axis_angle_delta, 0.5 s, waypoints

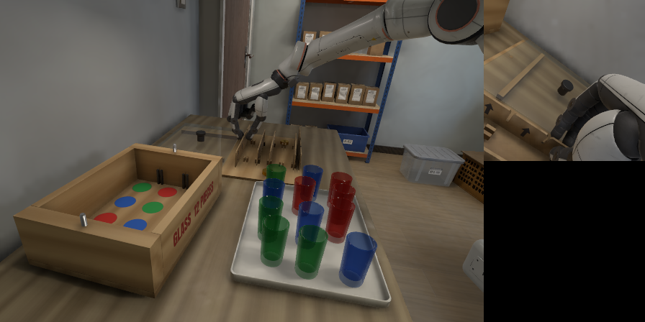R 574 -613 59, 8 -1 -100, 98 -19 8, 8, tips 22 52 177, 33 81 178, 9 81 178, -14 57 94, -30 55 85. Base. Camera 626 284 376, -5 -91 -42, -100 3 6

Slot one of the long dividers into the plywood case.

position: 0.0 0.0 0.1; rotation: -0.53 0.23 0.82 0.8; gripper: 0.0; thumb: 0.0 0.5 0.0; index: 0.0 -0.7 0.0; middle: 0.0 -0.7 0.0; ring: 0.0 0.0 0.0; little: 0.0 0.0 0.0
base: 0.0 0.0 0.0
